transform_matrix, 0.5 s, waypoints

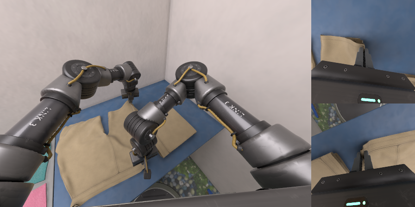R 287 39 59, -3 7 -100, -37 93 8, 8. L 691 140 81, 19 16 -97, 26 -96 -11, 3. Base. Camera 131 -6 621, 70 -5 -72, -7 -100 0
right matrix: -0.929 -0.369 -0.028 0.287 -0.370 0.926 0.073 0.039 -0.001 0.078 -0.997 0.059; gripper: 0.008
left matrix: 0.947 0.259 0.190 0.691 0.229 -0.960 0.163 0.140 0.225 -0.110 -0.968 0.081; gripper: 0.003
base: 0.000 0.000 0.000

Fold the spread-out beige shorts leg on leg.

right matrix: -0.929 -0.365 -0.058 0.276 -0.370 0.917 0.150 0.066 -0.002 0.161 -0.987 0.095; gripper: 0.000
left matrix: 0.918 0.298 0.262 0.675 0.242 -0.944 0.226 0.179 0.314 -0.144 -0.938 0.134; gripper: 0.000
